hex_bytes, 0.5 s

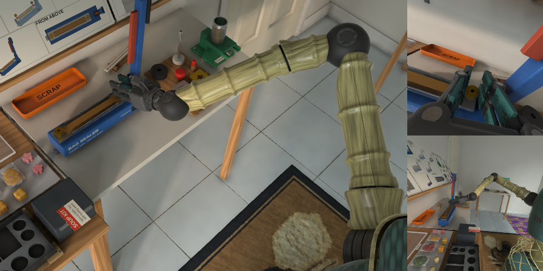R -148 1061 942, -72 37 59, 63 0 77, 24. Base. Camera 1172, 8 81 59, 99 -10 0

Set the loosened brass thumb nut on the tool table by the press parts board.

8B78037BF800800800FFF800800800
